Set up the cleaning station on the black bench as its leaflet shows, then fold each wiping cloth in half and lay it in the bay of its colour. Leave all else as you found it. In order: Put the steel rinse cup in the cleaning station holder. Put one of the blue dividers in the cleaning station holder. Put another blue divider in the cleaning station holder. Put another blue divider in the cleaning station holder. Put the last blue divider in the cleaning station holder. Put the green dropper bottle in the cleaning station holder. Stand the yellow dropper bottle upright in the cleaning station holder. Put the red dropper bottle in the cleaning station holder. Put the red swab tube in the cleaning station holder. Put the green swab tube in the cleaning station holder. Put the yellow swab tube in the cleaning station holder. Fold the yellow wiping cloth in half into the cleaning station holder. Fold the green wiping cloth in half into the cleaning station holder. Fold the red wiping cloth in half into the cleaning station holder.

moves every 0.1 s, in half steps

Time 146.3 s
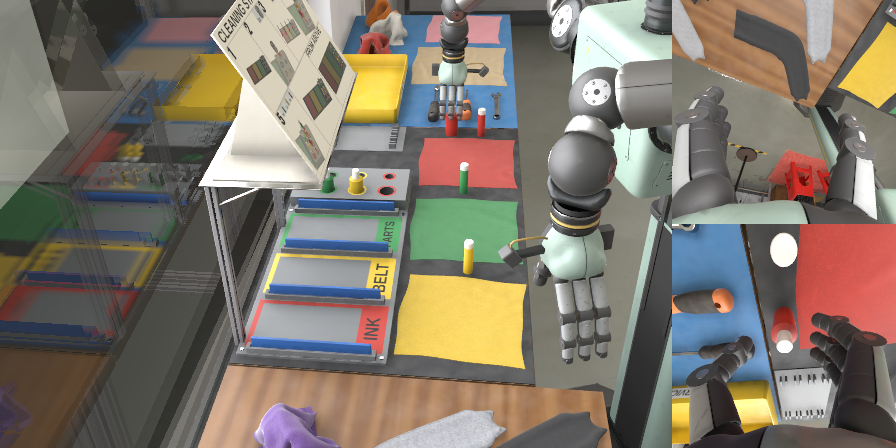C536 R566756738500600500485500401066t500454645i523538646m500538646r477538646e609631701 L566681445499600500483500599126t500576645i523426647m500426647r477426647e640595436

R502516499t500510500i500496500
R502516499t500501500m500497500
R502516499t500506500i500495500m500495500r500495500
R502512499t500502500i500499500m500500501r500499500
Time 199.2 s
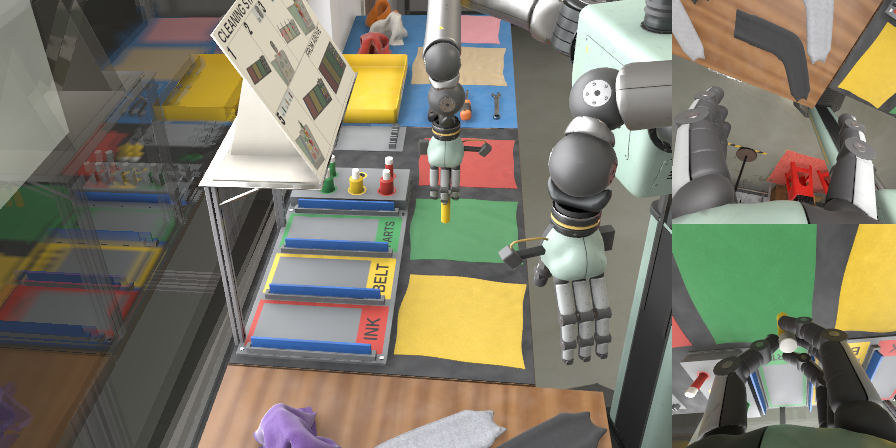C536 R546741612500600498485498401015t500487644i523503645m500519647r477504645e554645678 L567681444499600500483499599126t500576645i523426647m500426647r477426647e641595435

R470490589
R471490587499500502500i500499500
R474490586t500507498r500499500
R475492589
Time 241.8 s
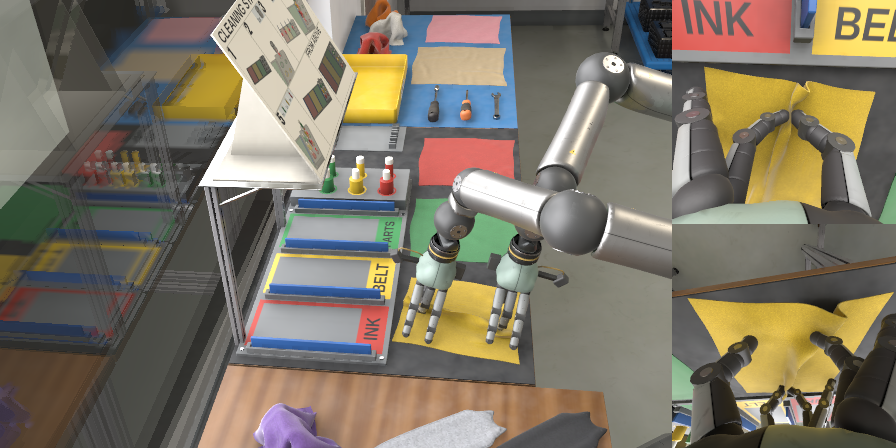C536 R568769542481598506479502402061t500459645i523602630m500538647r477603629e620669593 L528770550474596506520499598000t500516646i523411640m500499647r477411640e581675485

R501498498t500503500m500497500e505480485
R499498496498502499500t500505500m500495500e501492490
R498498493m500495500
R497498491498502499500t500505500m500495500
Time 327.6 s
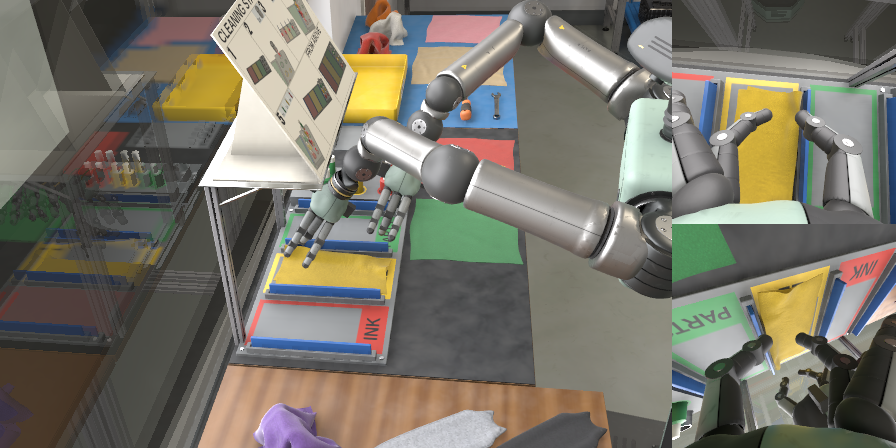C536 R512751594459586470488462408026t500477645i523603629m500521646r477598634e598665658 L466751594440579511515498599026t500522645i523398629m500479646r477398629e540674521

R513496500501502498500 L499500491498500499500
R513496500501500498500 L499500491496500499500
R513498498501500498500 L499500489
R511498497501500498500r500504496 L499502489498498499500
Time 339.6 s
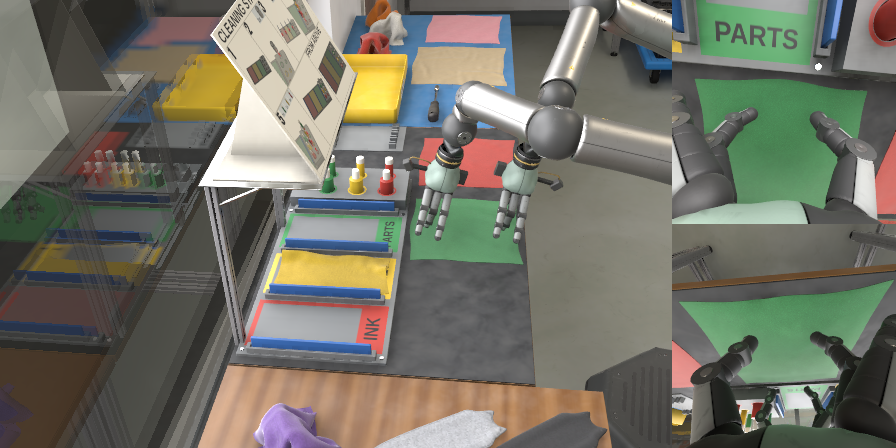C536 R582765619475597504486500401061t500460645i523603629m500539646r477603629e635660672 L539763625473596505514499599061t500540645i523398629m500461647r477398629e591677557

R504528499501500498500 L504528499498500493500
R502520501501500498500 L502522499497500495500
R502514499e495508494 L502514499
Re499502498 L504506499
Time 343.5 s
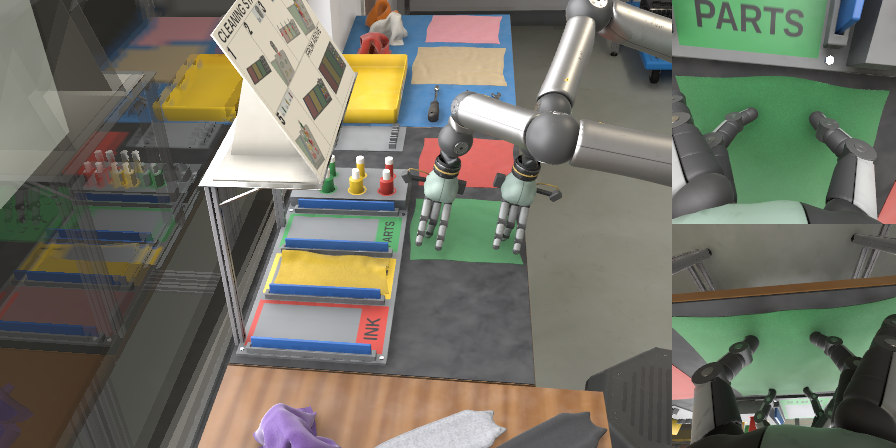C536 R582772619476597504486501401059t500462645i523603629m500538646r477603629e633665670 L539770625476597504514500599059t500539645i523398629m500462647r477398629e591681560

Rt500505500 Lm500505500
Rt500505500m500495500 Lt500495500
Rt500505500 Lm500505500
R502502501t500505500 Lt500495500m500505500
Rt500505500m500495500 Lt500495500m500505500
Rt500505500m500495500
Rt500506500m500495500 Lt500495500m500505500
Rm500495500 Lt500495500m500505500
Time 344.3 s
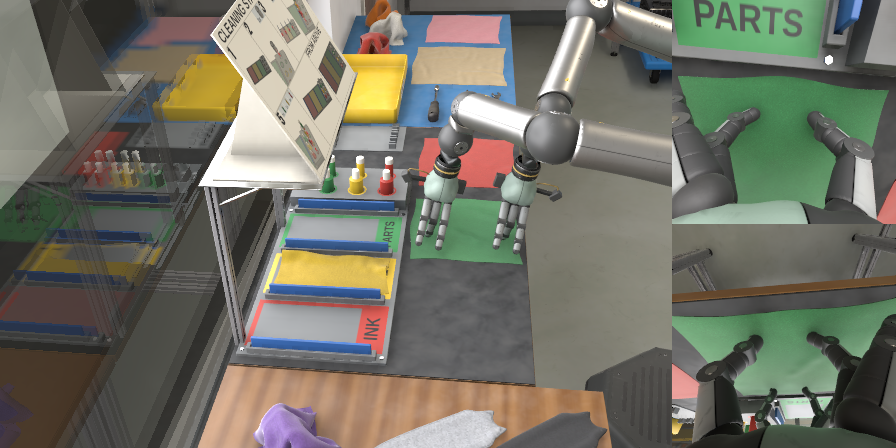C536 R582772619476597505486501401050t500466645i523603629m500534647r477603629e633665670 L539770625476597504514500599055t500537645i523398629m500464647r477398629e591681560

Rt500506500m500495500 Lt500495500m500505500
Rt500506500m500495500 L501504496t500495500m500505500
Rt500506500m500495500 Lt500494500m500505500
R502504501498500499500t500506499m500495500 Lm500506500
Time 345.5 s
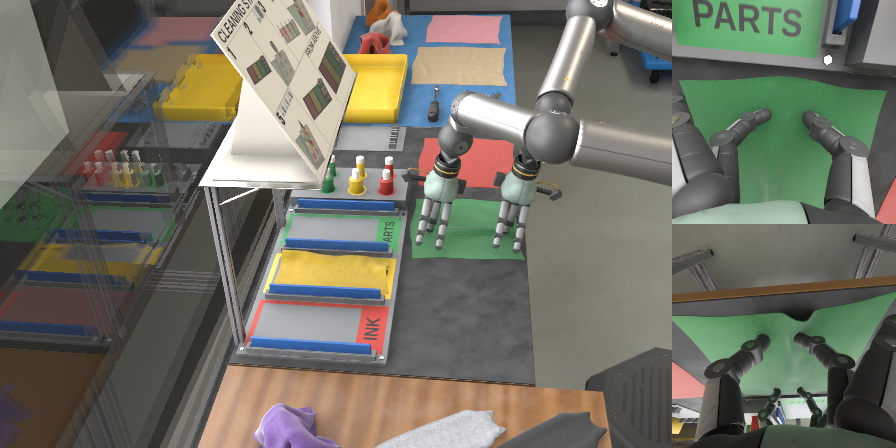C536 R582772620476597505485501401026t500475646i523603629m500518647r477603629e633665670 L539770625476597504515500599034t500531645i523398629m500479647r477398629e591681560

Rt500507499m500494500 Lm500505500
Rt500507499 Lt500494499m500505500
Rt500507499m500495500 Lt500493499m500505500
Rt500507499m500494500 Lm500505500
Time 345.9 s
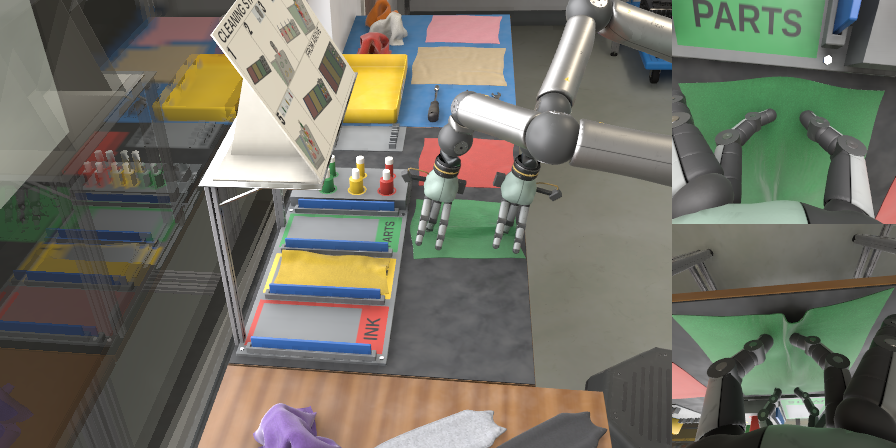C536 R582772619476597505486501401017t500478646i523603629m500513647r477603629e633665670 L539770625476597504515500599025t500528645i523398629m500484647r477398629e591681560

Lt500494500m500505500
Rt500506500m500495500 Lt500494500m500505500
Rt500506500m500495500 Lt500494500m500505500
Rt500506499m500495500 Lt500493499m500505500
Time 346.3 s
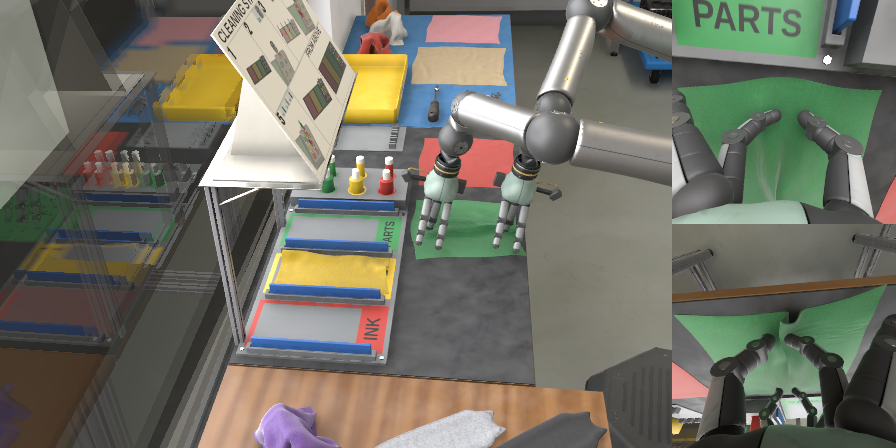C536 R582772620476597505485501401008t500481646i523603629m500507647r477603629e633665670 L539770625476597504515500599017t500525646i523398629m500490647r477398629e591681560

Rt500507499m500494500 Lt500493499m500505500
Rt500508499m500494500 Lt500493499m500505500
Lt500493499m500505500
Rt500508499m500496499 Lm500505500
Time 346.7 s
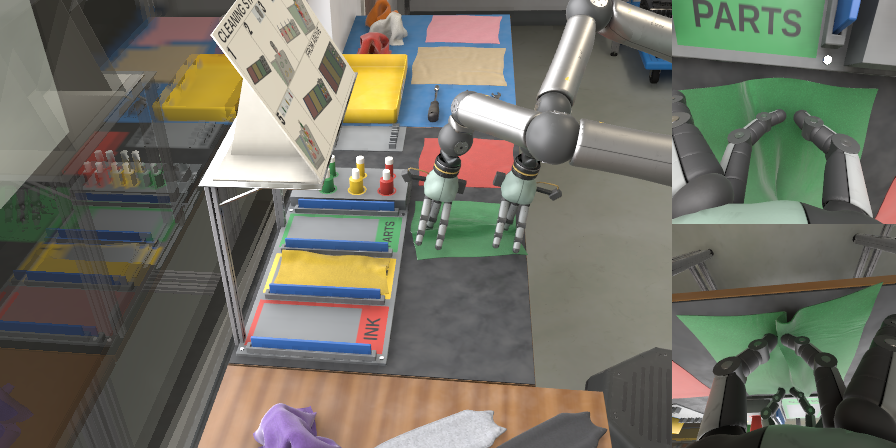C536 R582771620476597505485501401003t500483646i523603629m500504648r477603629e633665670 L539770625476597504515500599007t500520645i523398629m500496647r477398629e591681560

Rt500509499 Lt500494500m500505500
Lt500494500
Rt500506497m500494497 Lt500494500
Rt500510496i500498502m500489495r500497503 Lt500493499
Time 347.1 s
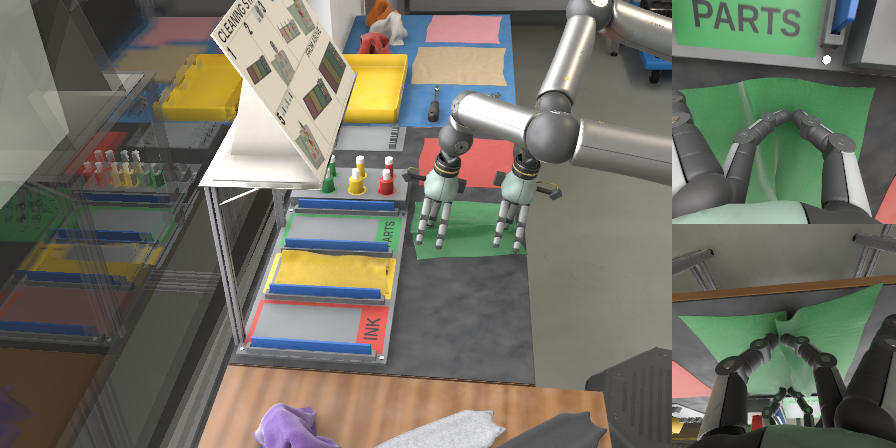C536 R582771620476597505485501401001t500484647i523603629m500503648r477603629e633665670 L539770625476597504515500599000t500518646i523398629m500500647r477398629e591681560

Rt500513494i500494505m500484492r500494505 Lt500492499
Rt500513495i500492506r500494505 Lt500492499
Ri500493505r500494505 Lt500492499
Ri500494505r500494505 Lt500492499
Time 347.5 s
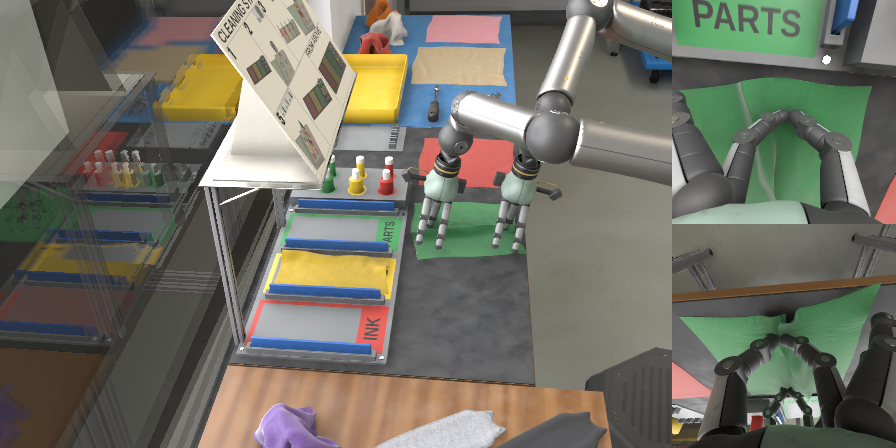C536 R582771620476597504485501401000t500485646i523595635m500502647r477596635e633665670 L539770625476597504515499599000t500514646i523398629m500499647r477398629e591681560

Ri500493504r500493505 Lt500491498
Ri500493504r500493505 Lt500491498
Ri500493504 Lt500491498
Ri500493504r500496503
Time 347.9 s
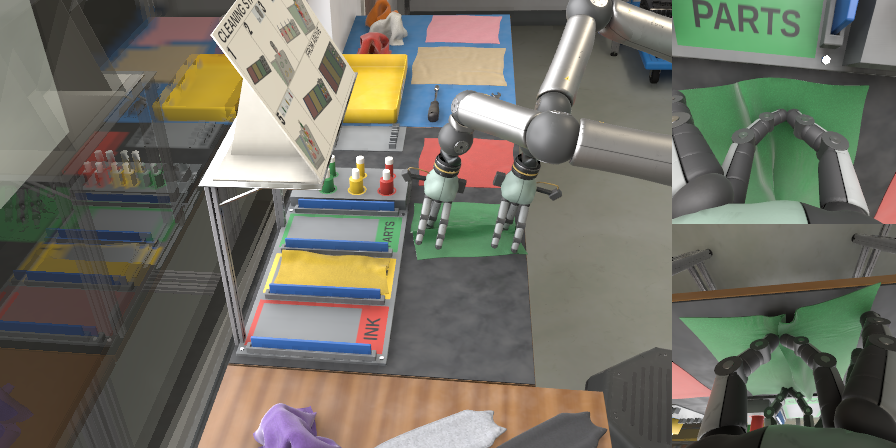C536 R582771620476597504485501401000t500485646i523586641m500502647r477589640e633665670 L539769625476597504515499599000t500511647i523398629m500497648r477398629e591681560

Ri500493504 Lt500491498
Ri500493504r500499500 Lt500493498m500504498
Ri500495502r500501499 Lt500492497i500501501m500509496r500501501
Lt500489495i500506505m500514493r500504504
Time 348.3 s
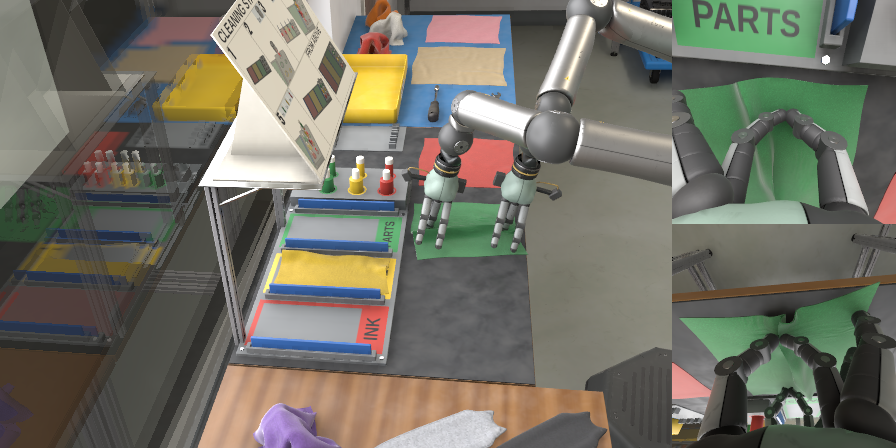C536 R582771620476597504485501401000t500485646i523580644m500502647r477585643e633665670 L539769625476597504515499599000t500510647i523398630m500497648r477398629e591681560

Ri500497501 Lt500487494m500516492r500506505
Li500506505r500506505
Li500506505r500506505
Li500507505r500506505
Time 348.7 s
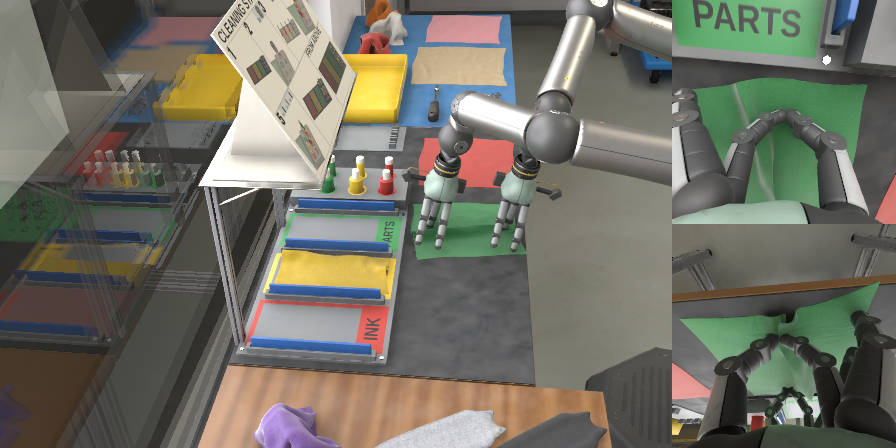C536 R582771620476597504485500401000t500485646i523580644m500502647r477584643e633665671 L539770625476597504515500599000t500509646i523406636m500497648r477405635e591681560

Li500507505r500507505
Li500507504
Li500506504
Li500506503r500504502
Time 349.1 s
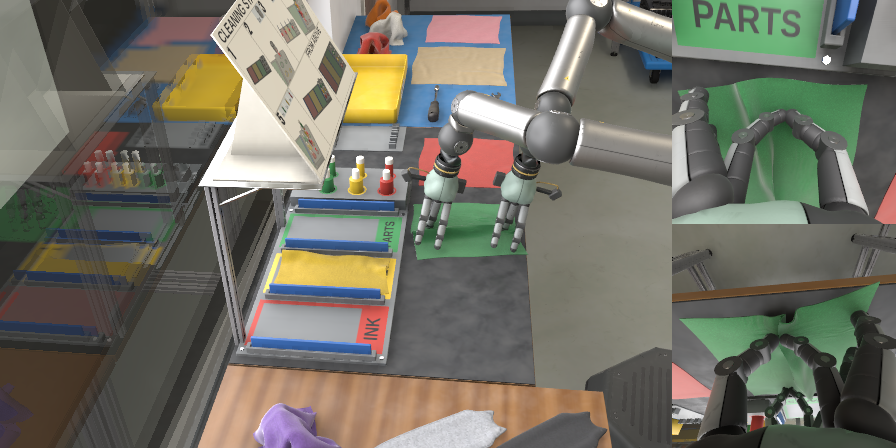C536 R582771620476597504485500401000t500485646i523580644m500502647r477584643e633665671 L539770625476597504515500599000t500509646i523414641m500497648r477411640e591681560

Li500505503r500504502
Lt500490495i500502501m500514493
R503504497 L502502494t500504499i500494496m500497498r500495497
R503502497 L502498494t500521501i500485490m500471501r500487491
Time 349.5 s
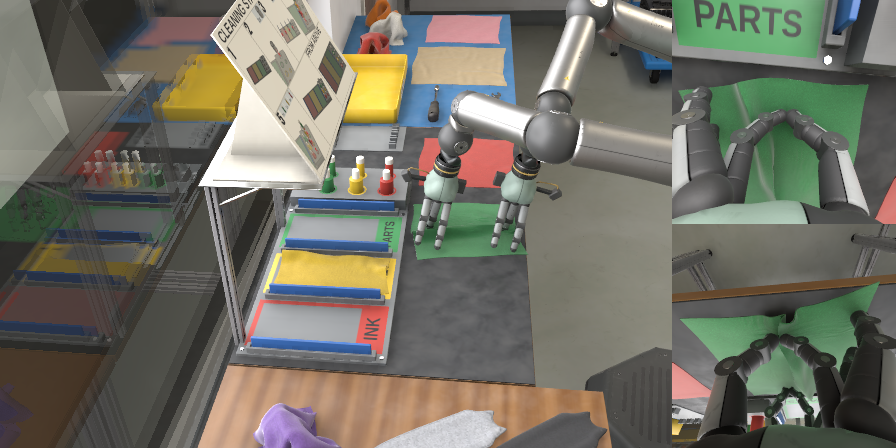C536 R582771620476597504485500401000t500485646i523579644m500502647r477584643e633665671 L539770625476597503514500599000t500512646i523414641m500495647r477412640e591681560

R503500497 L501494496t500533500i500484489m500459500r500487491
R503498497 L502490499t500533499i500487490m500464499r500489491
R503498497 L502488501t500527497i500493494m500479498r500493494
R502496499 L502486499t500513498
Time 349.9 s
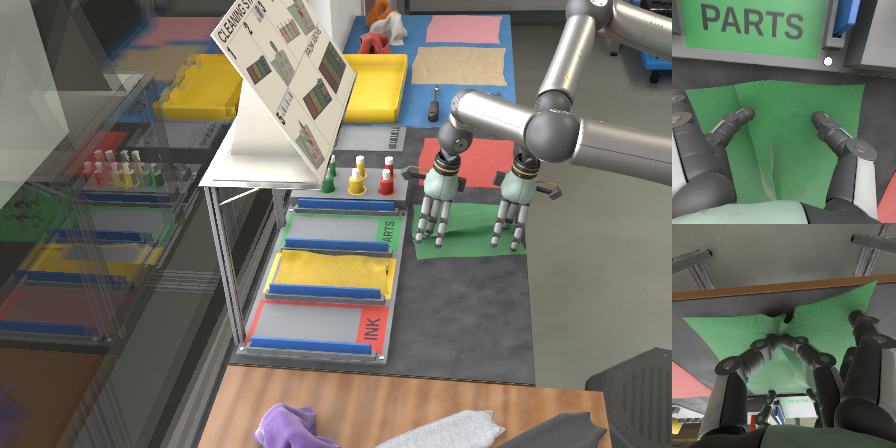C536 R582771619476597504486501401000t500486646i523578645m500502647r477584643e633664670 L539768624476597503514500599071t500545645i523398630m500456647r477399630e591680560

R502494499 L502488499
R502494499t500511496m500486493 L502490499t500501500
R502494501t500508497m500490495r500505497 L502490499500498500500
R502494501t500507498i500504498m500492497r500507495 L502490499
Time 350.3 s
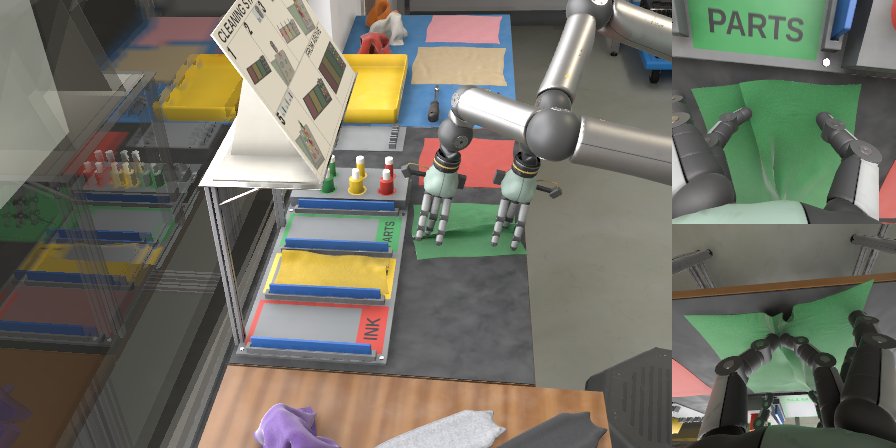C536 R582770619476597504486501401000t500486646i523578645m500502647r477586642e634664671 L539766624476597503514500599076t500548645i523398629m500454647r477398629e591679560

R504494501i500507497r500508495 L502492499500498500500
Ri500508496r500507495 L502494499
R502496501i500506497 L503494497500498500500
R502494499i500504498r500505496 L503496497500496500500
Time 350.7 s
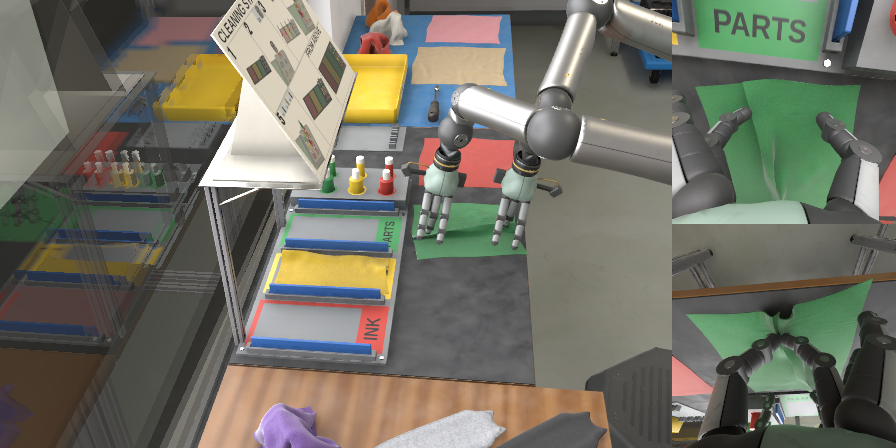C536 R582769619476597504486500401000t500487646i523586641m500503648r477590639e634663671 L539765624476597503512500599076t500548645i523398629m500454647r477398629e591678559

R502494499i500503498 L503498497
R502496501 L503498497500496500500
L501496496
R502496501 L501496496500496500500e503494505
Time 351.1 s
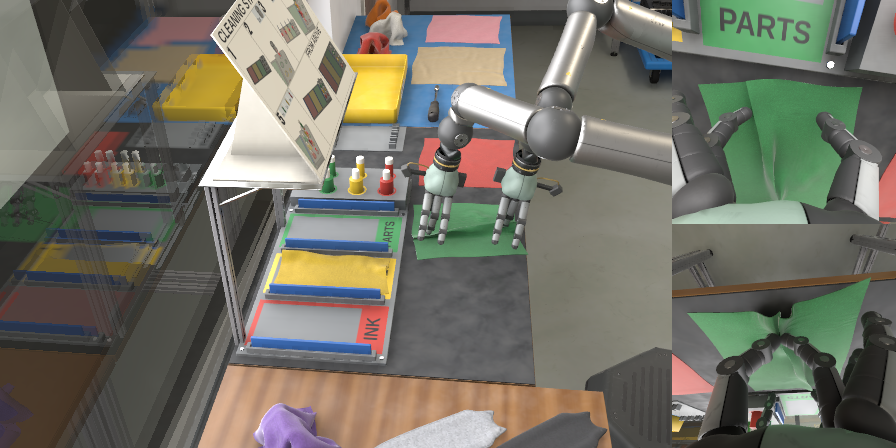C536 R582769619476597504486500401000t500487646i523588639m500503648r477590639e634663671 L539765623476597502509500600076t500548645i523398629m500454647r477398629e591678559

Ri500501500 L504498495e503490503
R502496501 L503498497500496500500e503494503
R502496501 L502498494e501500504
R502496501 L501498496500496500500e501500504
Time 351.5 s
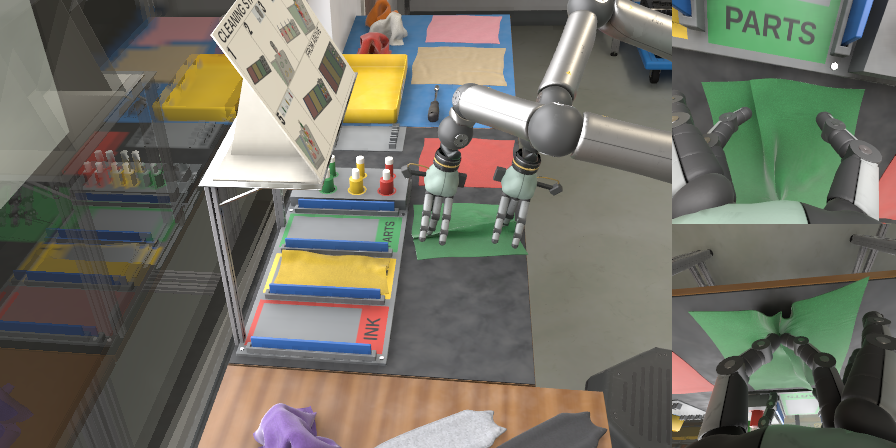C536 R582768619476597504486500401000t500487646i523589639m500503648r477590639e634663671 L539765622476597502507500600076t500548645i523398629m500454647r477398629e591676559

R502496501 L504498495500496500500
L503498497499496502500
L503498497
R502496501 L502498499500498500500
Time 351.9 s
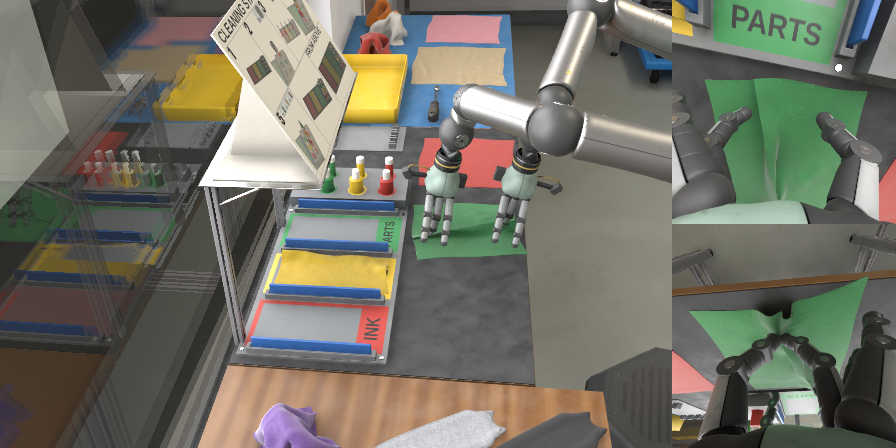C536 R582768619476597504486500401000t500487646i523589639m500503648r477590639e634662671 L539765621476597501504500600076t500548645i523398629m500454647r477398629e591676558

hold
hold
hold
L504504499500496500500
L506514502500492500500
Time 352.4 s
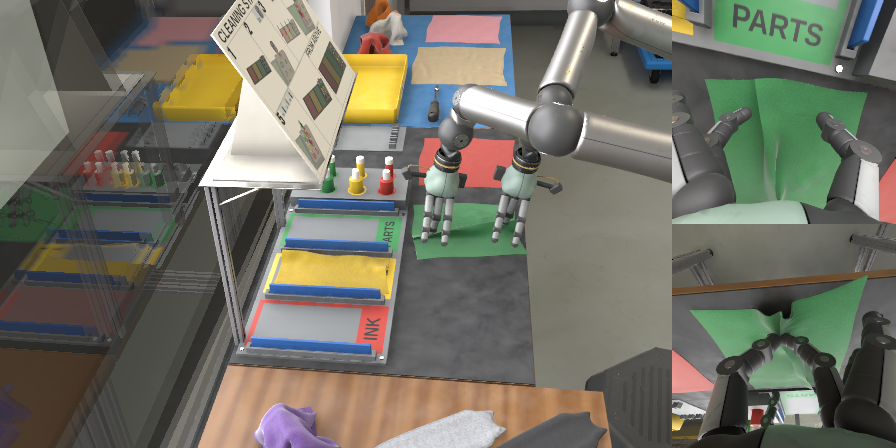C536 R582767619476597504486500401000t500487646i523589639m500503648r477590639e634662671 L539765621476597501502500600076t500548645i523398629m500454647r477398629e591676559

L505520504500492500500
L505520504
L506520502
L504516501
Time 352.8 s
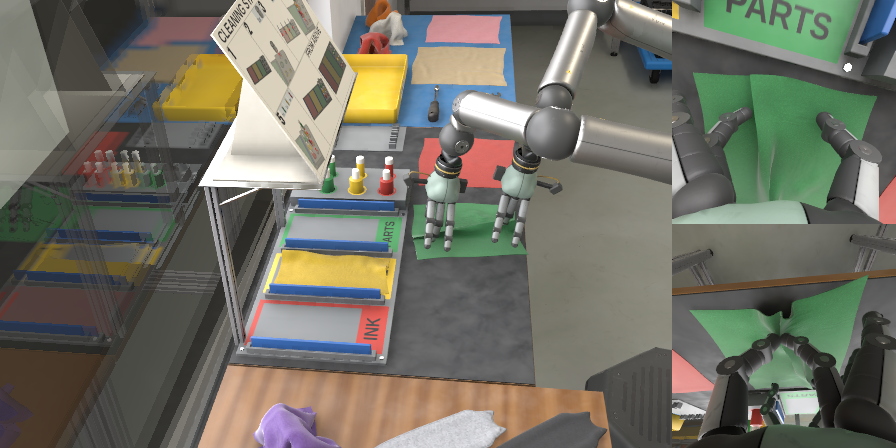C536 R582767619476597504486500401000t500487646i523589639m500503648r477590639e634662671 L540770622476597500499500600076t500548645i523398629m500454647r477398629e591679560

L504512501
L502512501
R502500501
L502508501
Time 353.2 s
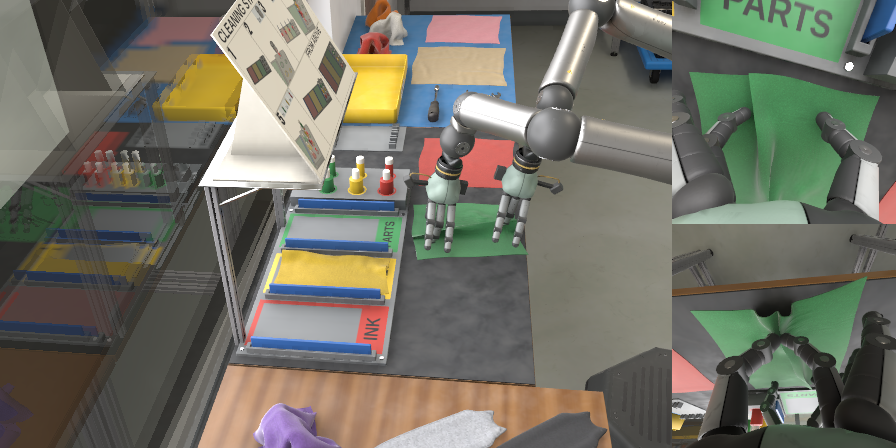C536 R582767619476597504486500401000t500487646i523589639m500503648r477590639e634662671 L540770622476597500499500600076t500548645i523398629m500454646r477398629e591680560

R500500500
L502506501
hold
L502504501m500501501
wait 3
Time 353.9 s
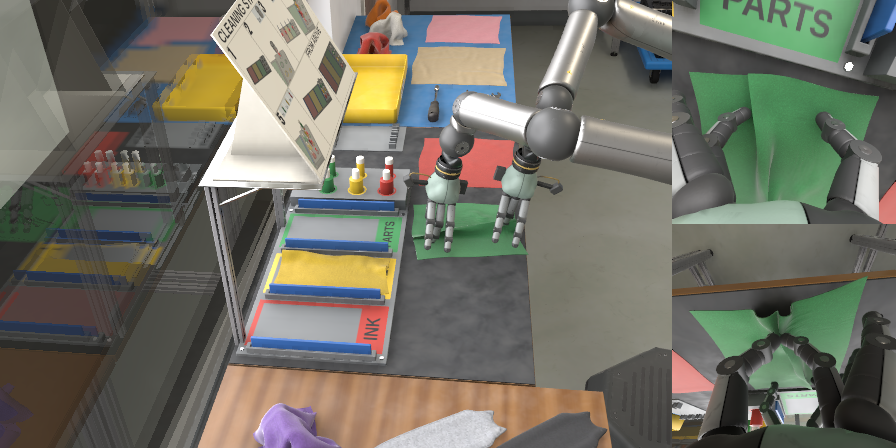C536 R582767619476597504486500401000t500487646i523589639m500503648r477590639e634662671 L540770622476597500499500600076t500547645i523398629m500453647r477398629e591679561

L502504499t500497500m500505500
Lt500496500
hold
Lm500505500
Lt500495500
hold
Lt500495500m500505500
hold
Lt500495500m500501500
hold
Lt500495500
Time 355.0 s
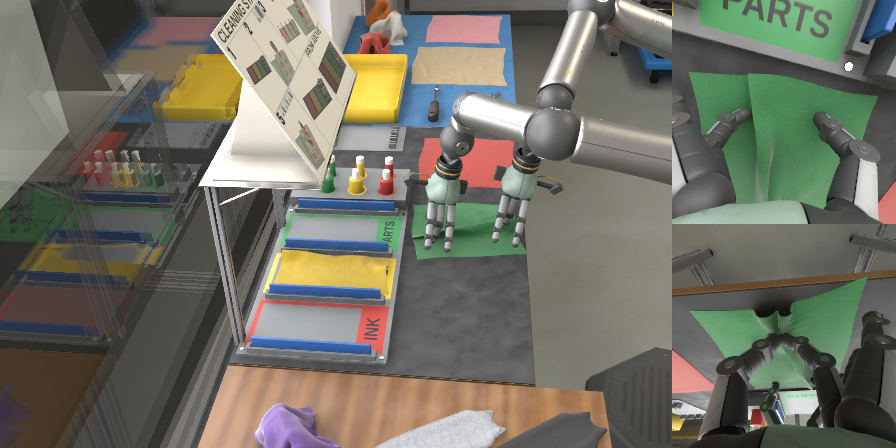C536 R582767619476597504486500401000t500487646i523589639m500503648r477590639e634662671 L540770622476597500499500600073t500544645i523398629m500453646r477398629e591679560

Lt500495500m500501500
hold
Lt500495500
hold
hold
Lt500495500
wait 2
Lt500499500
Lt500496500i500501501m500508501r500501501
L502506499t500492499i500506505m500513500r500506505
Lt500491499m500515499
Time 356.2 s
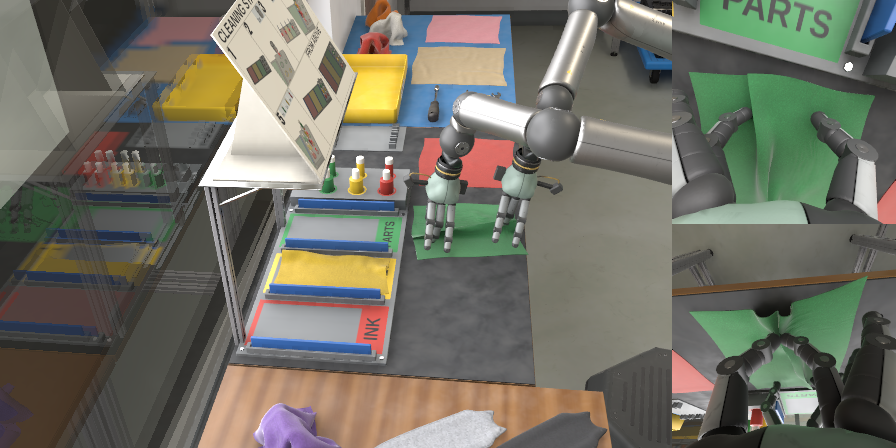C536 R582767619476597504486500401000t500487646i523589639m500503648r477590639e634662671 L540770622476597500499500600066t500540645i523401632m500456646r477401632e591679560

L502504499t500491499i500506505m500515499r500506505
L502504499t500490499i500506505m500513499r500506505
Lt500488499i500507505m500510499r500507505
Lt500488499i500507505m500508499r500507505
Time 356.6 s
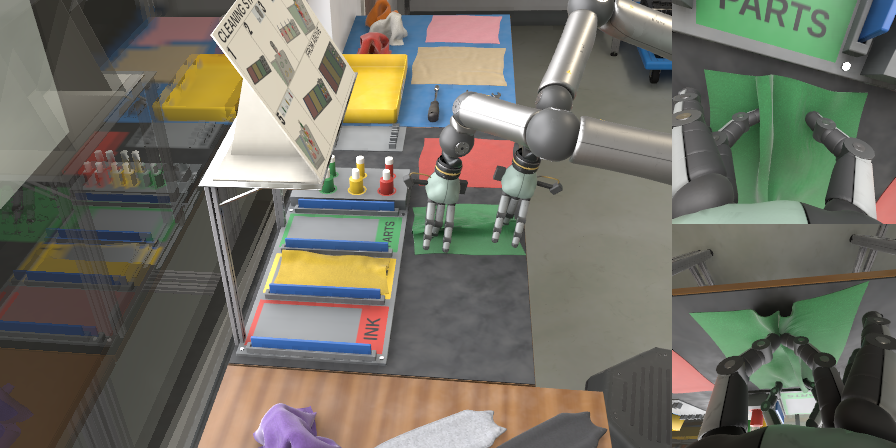C536 R582767619476597504486500401000t500487646i523589639m500503648r477590639e634662671 L540770622476597501499499600043t500533644i523408638m500472645r477408638e591680560

Lt500488499i500507504m500507499r500507504
Lt500489499i500507504m500507499r500507504
L503506497t500490499i500506503m500506499r500506503
Lt500491499i500506503m500506500r500506503
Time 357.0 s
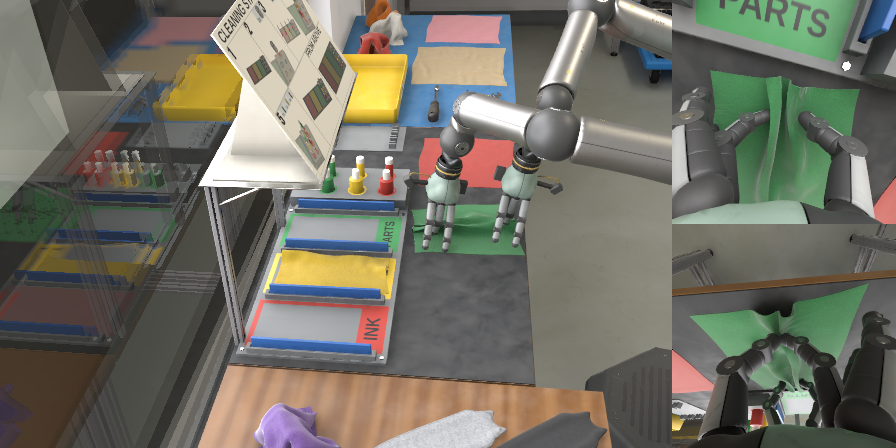C536 R582767619476597504486500401000t500487646i523589639m500503648r477590639e634662671 L540770623476597501499499600028t500525644i523416642m500479644r477414641e591680560

Lt500491499i500505503m500505500r500506503
Lt500491499i500505502m500505500r500507503
Lt500491499m500505499r500507503
Lt500492499m500505499r500507503
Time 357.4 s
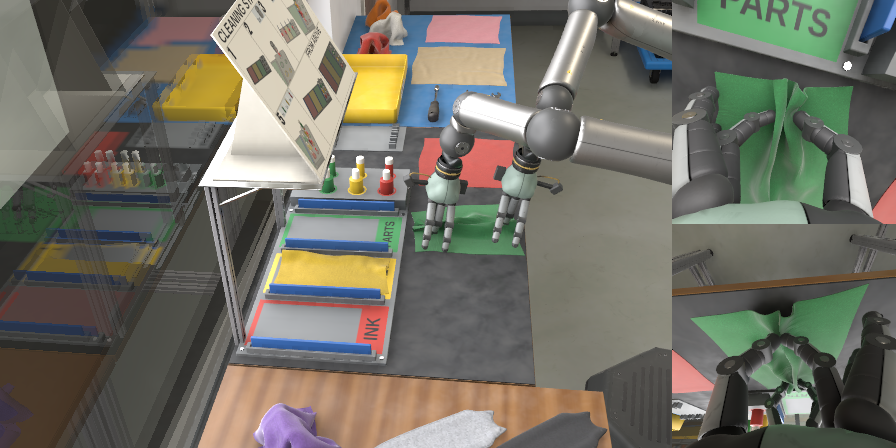C536 R582767619476597504486500401000t500487646i523589639m500503648r477590639e634662671 L540770622476597500499500600017t500519643i523422645m500484644r477416642e591680560

Lt500492499m500505499r500506503
Lt500493499m500504499r500505503
Lt500493499m500504499
Lt500494499m500504499r500506503
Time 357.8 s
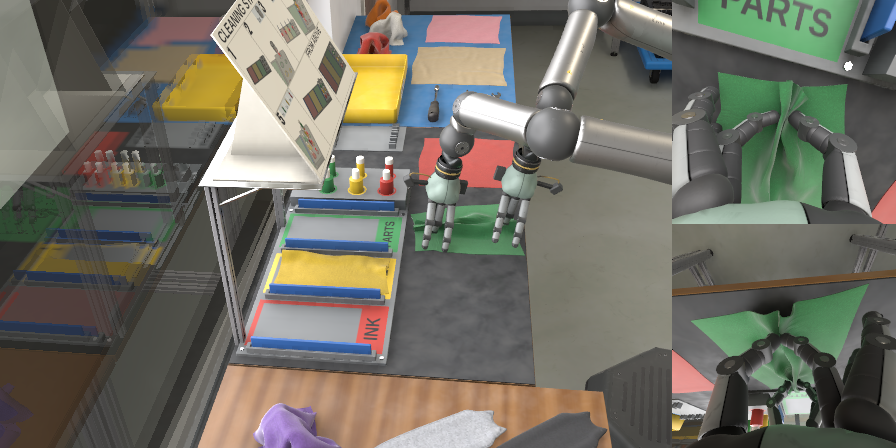C536 R582767619476597504486500401000t500487646i523589639m500503648r477590639e634662671 L540770622476597500499500600008t500514643i523422645m500488643r477417642e591680561

Lt500494499m500504499
Lm500505499
Lt500495499
Lm500505499
Lt500495499
Lt500494498
Lm500506498
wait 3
L502504499
R502498501
R502494501 L502500499502502501500
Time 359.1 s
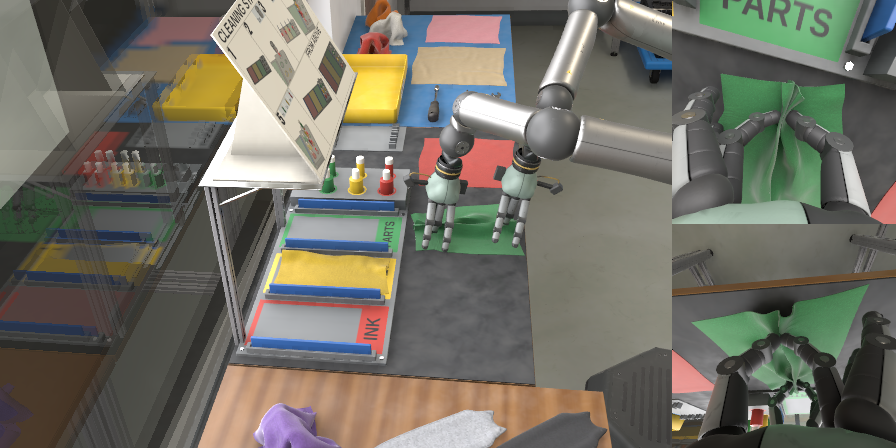C536 R582767619476597504486500401000t500487646i523589639m500503648r477590639e634662671 L540770622476597499499500600004t500511643i523422645m500489644r477418643e591679561

R502490501498500501500 L502496499503502503500
R502478501494500505500 L500490500505502506500
R500466500491500508500 L500484500508504509500t500495499
R502460499491500508500 L502478501510504509500t500497499m500504499
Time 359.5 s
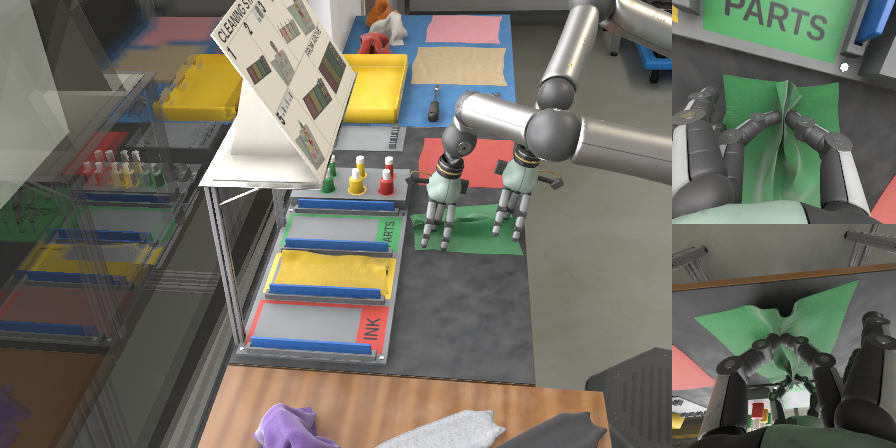C536 R582763619473596500486496401000t500487646i523589639m500503648r477590639e636660675 L540768622473596503501497600001t500509643i523422645m500490644r477422645e591678557

R502458499491502508500 L502474499512504510500t500499500i500499500m500500501r500499500
R502460499493502510500 L504472499514502510500i500495498m500500501r500495498
R502464499495500511500e516482517 L504472499515502511500i500493497r500493496
R502466499495502509500e515480511 L502472501519502512500t500499500i500493496r500493496
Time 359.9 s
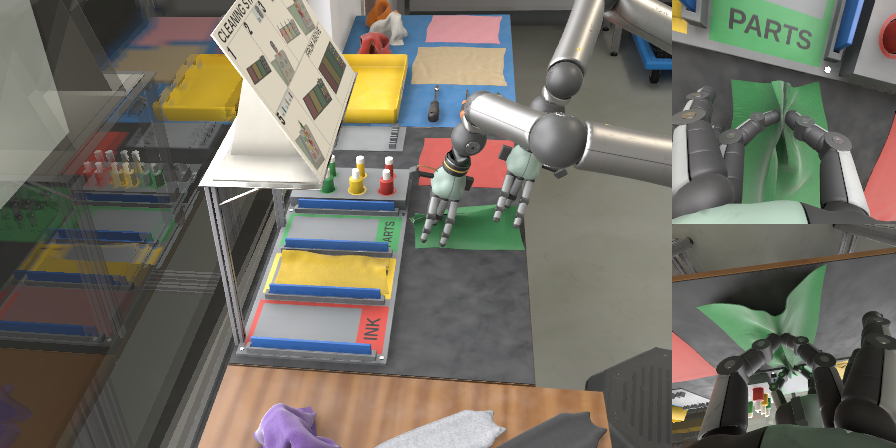C536 R582755618466594495486490402000t500487646i523589639m500503648r477590639e640656680 L540763622465593513503488599002t500509643i523418643m500489645r477418643e590676547

R502466499497502510500 L502472499519500512500i500494497r500494497
R503466497496502511500 L502474499520500510500r500496498
R505468497496502511500 L504474499520502510500i500498498m500502500
R502468499497500510500 L504474499517502512500i500499499r500499499
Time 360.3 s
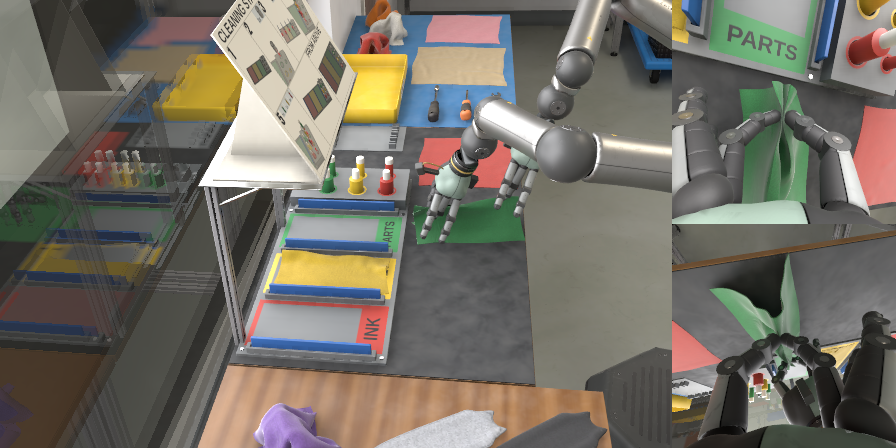C536 R582747618459591493485486402000t500487646i523589639m500503648r477590639e643652682 L540757622458587526506473596002t500509644i523412640m500489645r477412640e590676534

R502466499497500510500 L502472501519500512500t500498500
R502466499497502510500 L502474501519500512500
R505468497496502511500 L502474499520502510500m500502499
R505468497496502511500t500505498m500492496 L504474499520502510500t500497499
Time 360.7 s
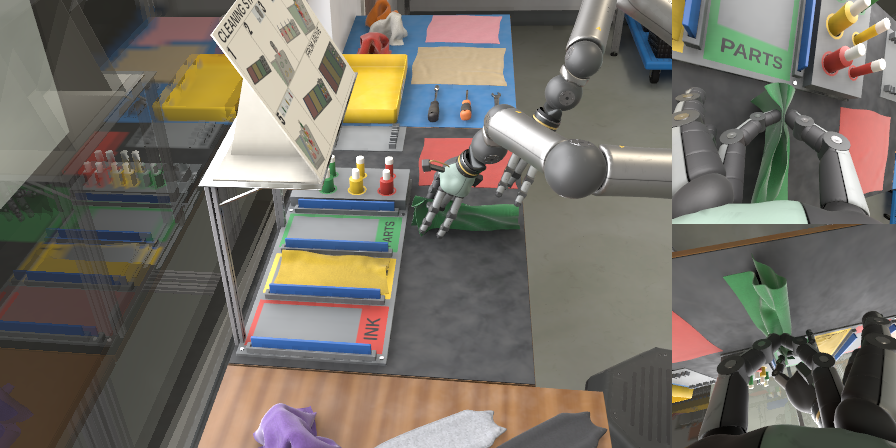C536 R582740617452587492485482403000t500488646i523589639m500501648r477590639e646649685 L540751622451578539509461591002t500509644i523411639m500489646r477411639e592677524

R502468499497502510500t500506497m500491495r500504497 L504474499517502512500
R502474499498500508500t500507497i500498501m500490495r500503498 L502480501514500510500m500503499
R502482501498500506500t500506498m500495496 L502486501511500505500
Rt500507497i500498501m500493495e506494502
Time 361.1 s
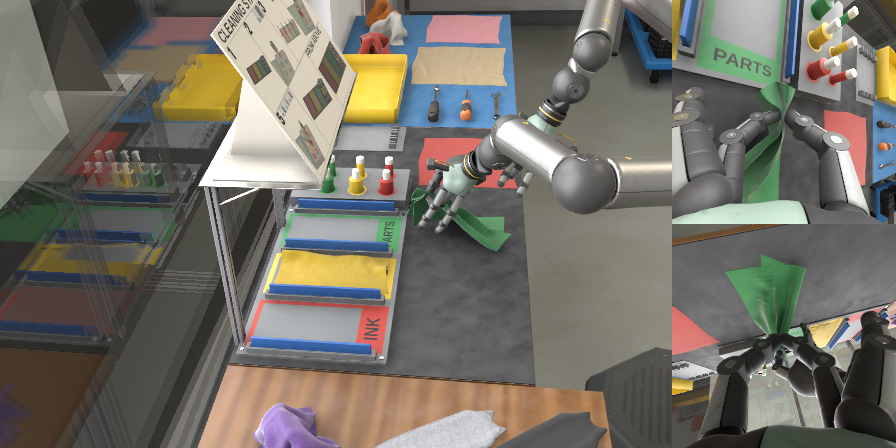C536 R582735617447584490486480403000t500489645i523588640m500502647r477592638e648647686 L540747622446570547513451587002t500509644i523411639m500489645r477411639e593679516

Rt500508497i500497502m500491494r500500499 L502496501
Rt500505498i500494503m500493496r500497502
R504498501t500502499i500497501m500497498r500499501
Ri500501499r500498501
